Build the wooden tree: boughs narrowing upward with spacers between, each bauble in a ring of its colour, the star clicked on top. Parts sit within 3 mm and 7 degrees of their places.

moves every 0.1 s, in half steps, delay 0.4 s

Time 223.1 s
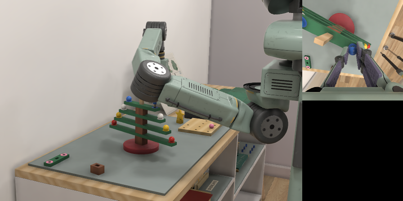C514 R505591636500600500597500477019e500558550

hold
hold
R500500500500500500510
hold
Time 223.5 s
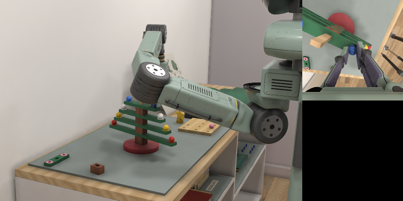C514 R505593636500600500597500477019e500559550

hold
hold
hold
hold
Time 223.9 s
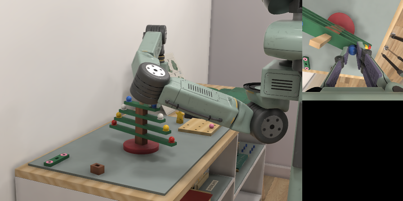C514 R505593636500600500597500477024e500559550

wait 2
R500476500500502500500
R496456493500504500500
R480464466500512500500e513480466
R463486437502520500500e516486435
R452510423502518500500e513506423
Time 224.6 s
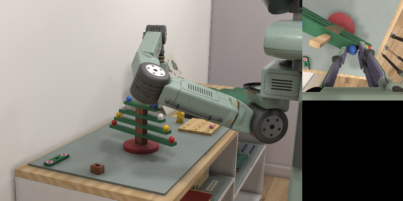C514 R505593636500600500597500476029e500558550

R446530424500514500525e519506420
R441544429498514500500e517512430
R442548435498512500500
R439552438500512500500e512526446
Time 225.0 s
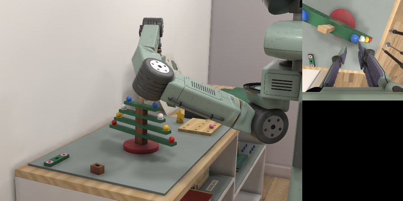C514 R499587627500600501594500467029e503556539

R437552441500512500500e519510450
R435552439500510500500e515516458
R438552442500510500500
R436556443498510502500
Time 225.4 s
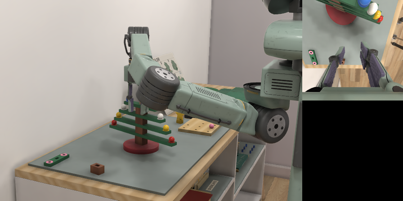C514 R486597611500600501590500457048e506560525

R438556444498510502500
R439556448500512500500
R444556453500512500500
R461550466498510502500
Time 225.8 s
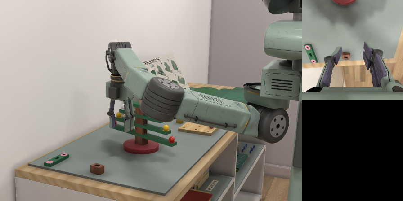C514 R472609598501600501586500450054e508566517

R479540478498508502500
R492520492
R498506498
hold
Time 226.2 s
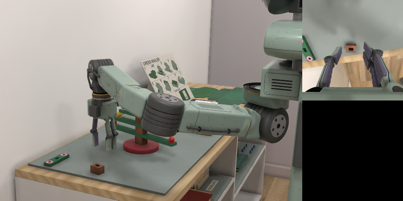C514 R459621587501600500582499442054e509574513

hold
R500520500500502500500
R500542500
R500550500
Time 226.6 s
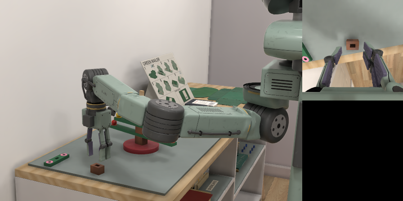C514 R457625585500600500580500440054e509575512

R500544500500500500474
R500528500
R500512500
hold
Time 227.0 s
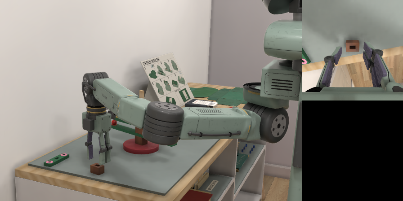C514 R457631585500600500580500440054e509579512

R500500500
hold
hold
hold
